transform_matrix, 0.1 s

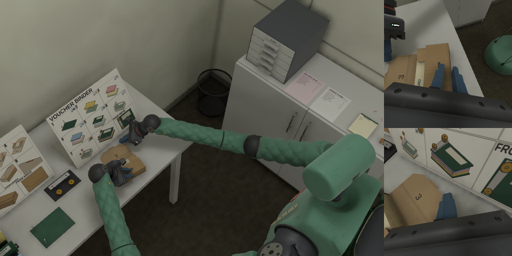R 1011 -14 19, 55 45 -71, 64 -77 0, 0. L 846 112 55, -19 -68 -71, -84 49 -24, 18. Base. Camera 121 807 1848, 30 -49 -82, -80 -60 7
right matrix: 0.543 0.637 0.547 1.011 0.451 -0.771 0.451 -0.014 0.709 0.002 -0.705 0.019; gripper: 0.000
left matrix: -0.510 -0.839 -0.192 0.846 -0.546 0.488 -0.681 0.112 0.664 -0.242 -0.707 0.055; gripper: 0.018
base: 0.000 0.000 0.000

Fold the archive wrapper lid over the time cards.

right matrix: 0.546 0.634 0.547 1.012 0.447 -0.773 0.450 -0.015 0.709 -0.001 -0.705 0.016
left matrix: -0.509 -0.839 -0.191 0.846 -0.549 0.487 -0.679 0.112 0.663 -0.240 -0.709 0.053
